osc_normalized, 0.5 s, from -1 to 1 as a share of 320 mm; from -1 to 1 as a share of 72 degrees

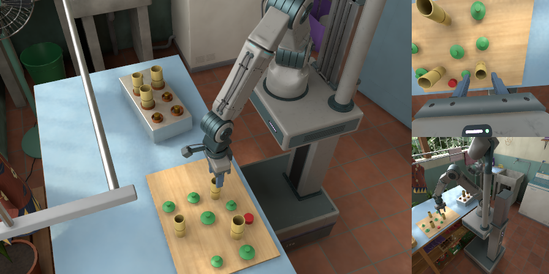R 435 272 919, -1 0 -100, 0 -100 0, 50. Base. Camera 712 947 1896, -23 -63 -74, -94 34 0

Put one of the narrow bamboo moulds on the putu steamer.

[-0.002, -0.005, -0.083, 0.000, 0.000, 0.000, 0.09, 0.000, 0.000, 0.000]
